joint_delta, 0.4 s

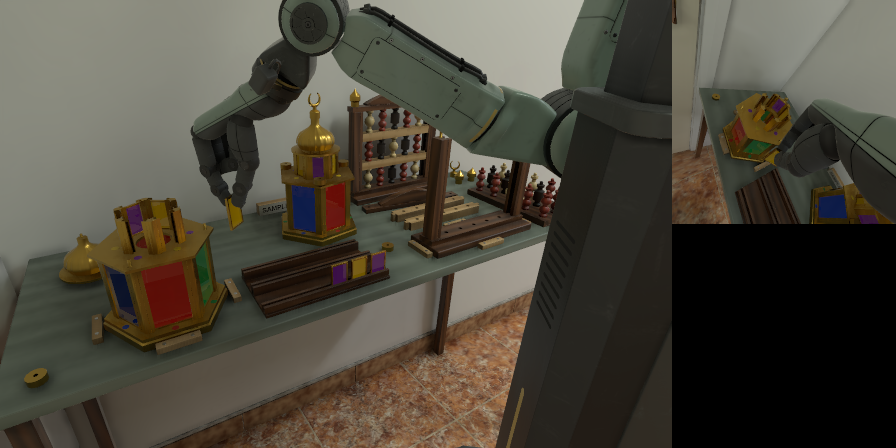R joints -95 3 116 -13 -83 18, 63 502 208, 1 2 -100, 27 96 3, 0, tips 20 49 148, 22 67 149, 8 54 76, -13 51 68. Torso joints 753. Base. Camera -457 284 423, 89 12 -43, 13 -99 -1

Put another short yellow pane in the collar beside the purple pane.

R554644388700495231501t501509497i502491498m500500500r500501500 B500500500
